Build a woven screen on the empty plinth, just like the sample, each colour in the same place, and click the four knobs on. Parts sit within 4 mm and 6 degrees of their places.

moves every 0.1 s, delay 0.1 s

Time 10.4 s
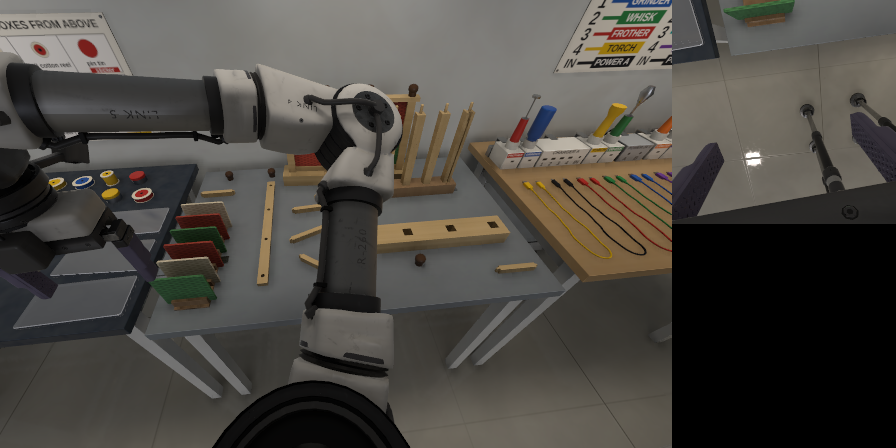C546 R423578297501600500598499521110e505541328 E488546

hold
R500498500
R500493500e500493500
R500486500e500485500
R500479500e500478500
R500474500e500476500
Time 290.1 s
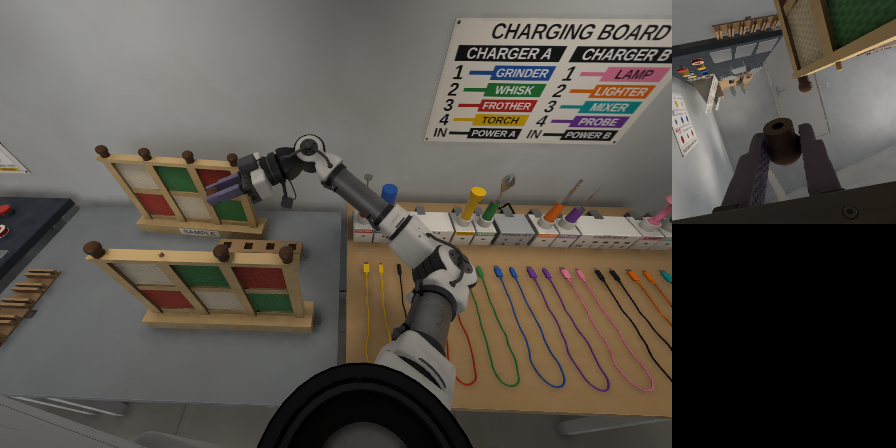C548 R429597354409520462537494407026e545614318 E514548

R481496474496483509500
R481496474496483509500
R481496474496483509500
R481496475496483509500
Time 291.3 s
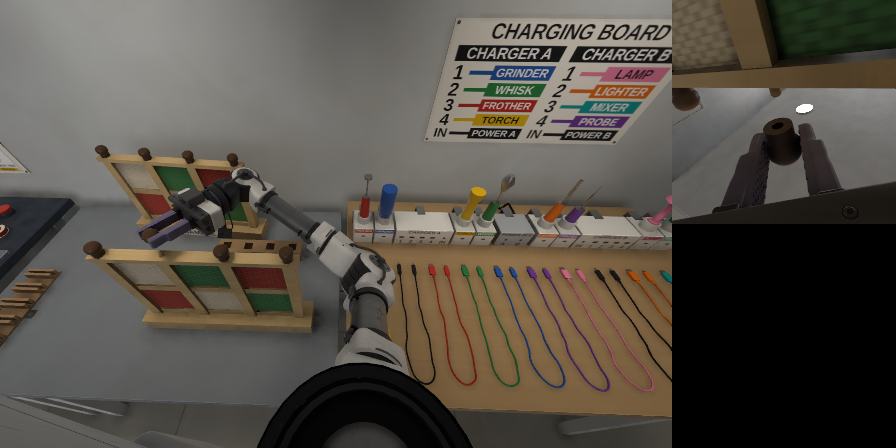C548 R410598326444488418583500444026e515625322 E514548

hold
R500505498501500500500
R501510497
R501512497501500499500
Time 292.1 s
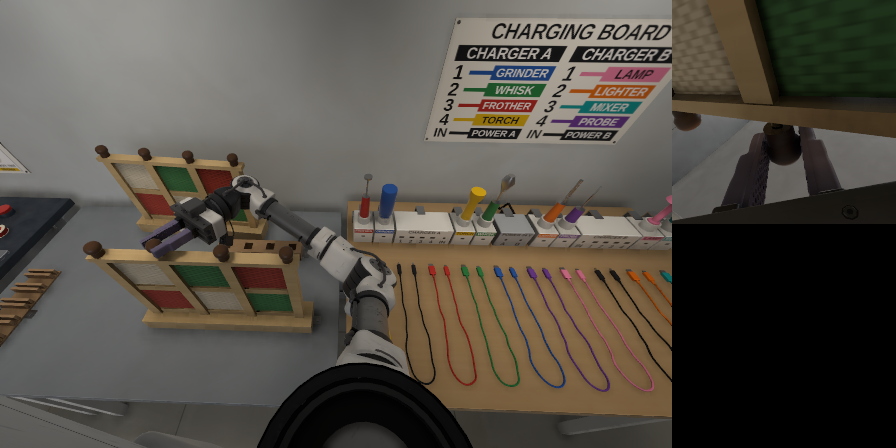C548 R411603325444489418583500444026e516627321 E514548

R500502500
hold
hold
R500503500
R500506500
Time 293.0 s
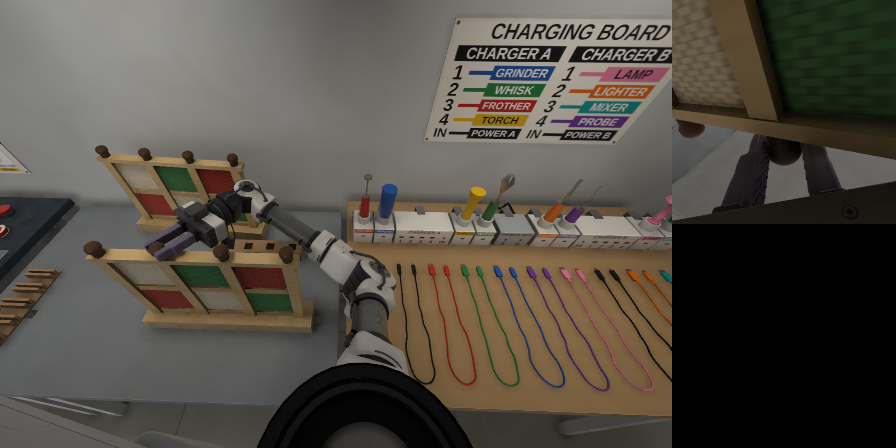C548 R411606325444488418583500444026e516628321 E514548

hold
hold
hold
R499502500
R499499500
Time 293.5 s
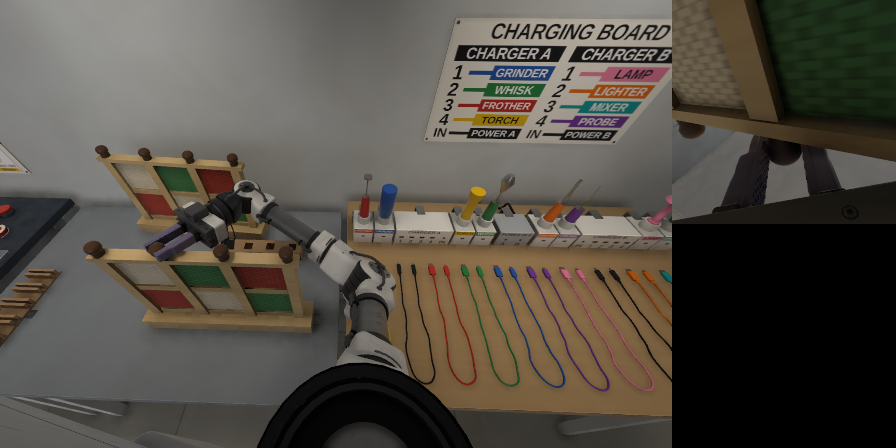C548 R411606325444488418583500444026e516628321 E514548

R500498500
hold
hold
R500498500
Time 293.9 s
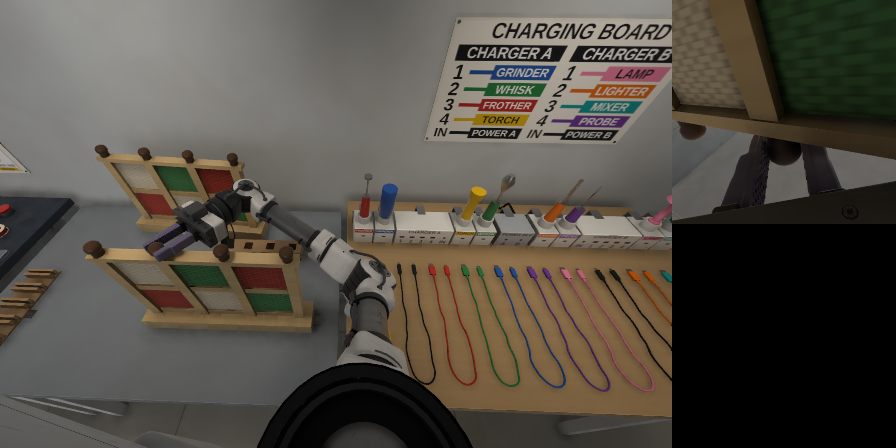C548 R411605325444489418583500444026e516628321 E514548

hold
R500499500500500500518
R500499500
hold
hold
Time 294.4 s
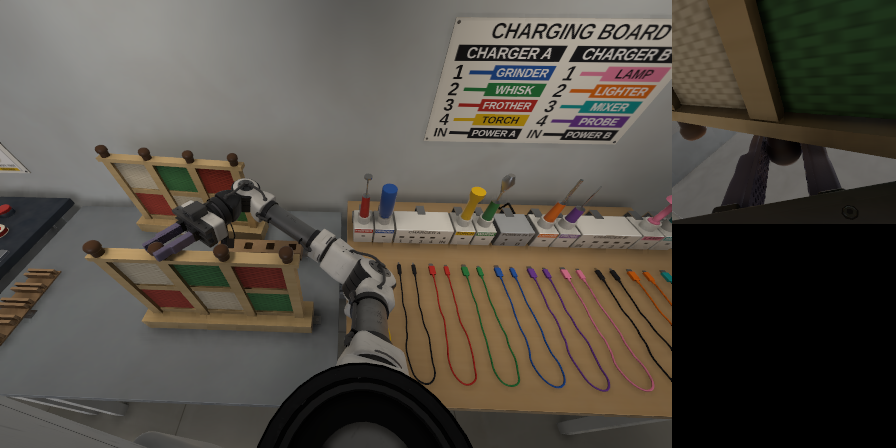C548 R411605325444489418583500444030e516627321 E514548

hold
hold
R500495500
R501486501
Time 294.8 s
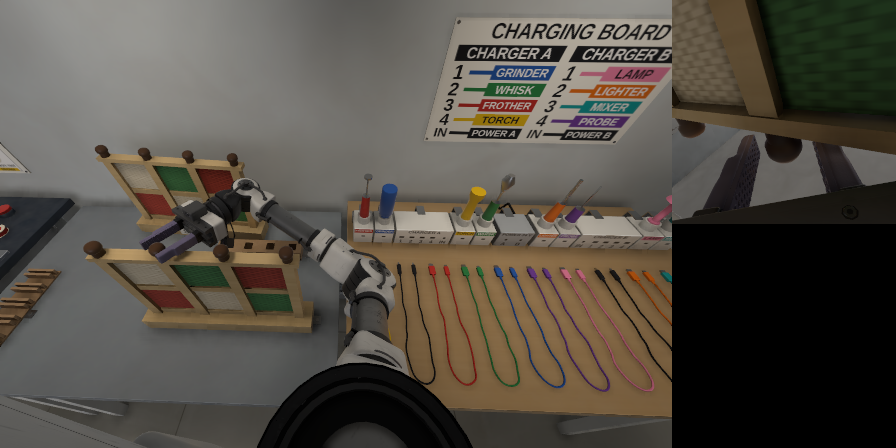C548 R411604325444489418583500444044e516627321 E514548

R503474504
R506464509
R508464512
R508471512
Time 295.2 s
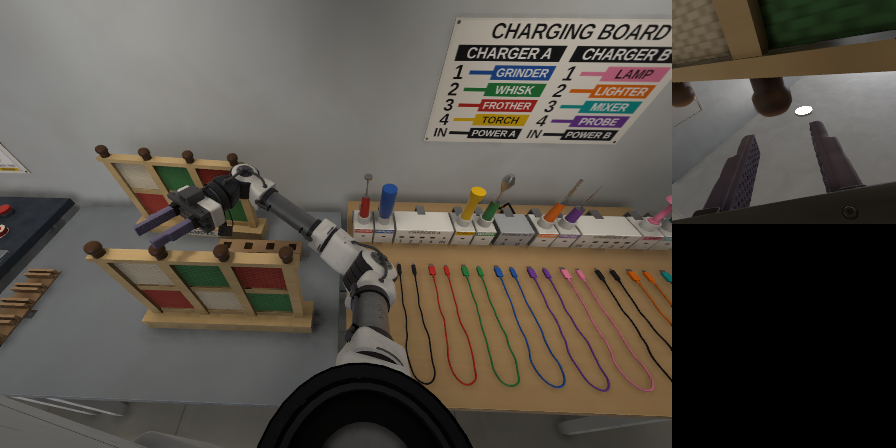C548 R413592328444489418583500444044e517622325 E514548

R506483508
R503492504
hold
hold
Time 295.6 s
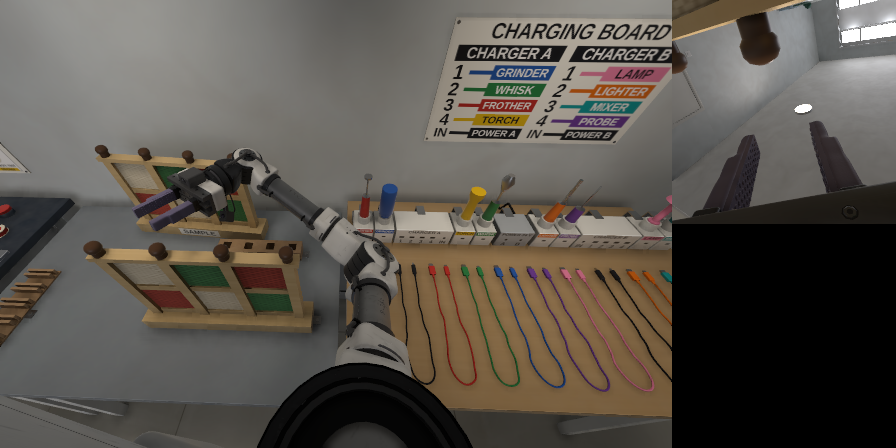C548 R414588330444489418583500444044e517619326 E514548

R500500500
hold
hold
hold
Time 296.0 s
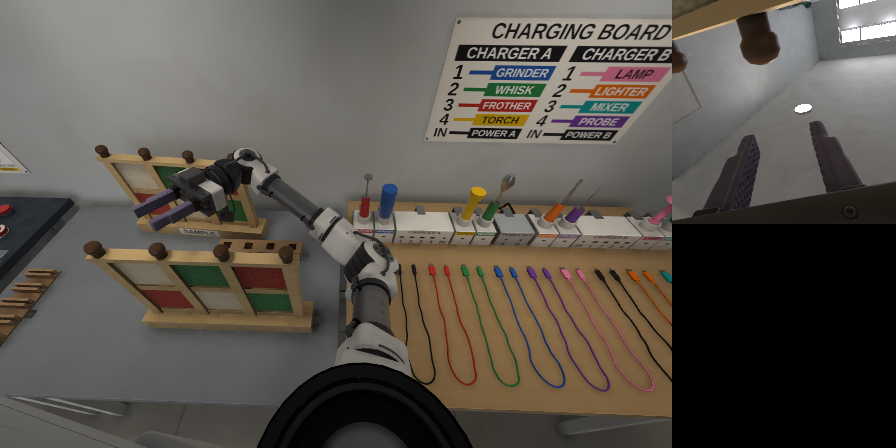C548 R414587330444489418583500444044e517619326 E514548

hold
hold
hold
hold
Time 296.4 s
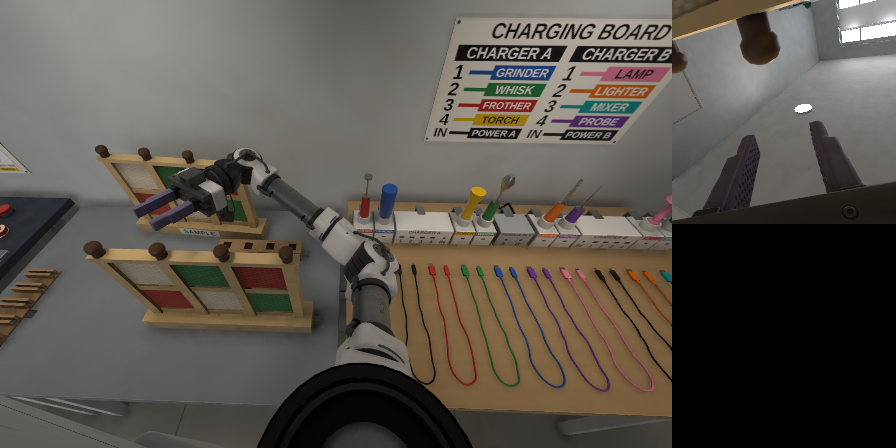C548 R414587330444489418583500444044e517619326 E514548

done
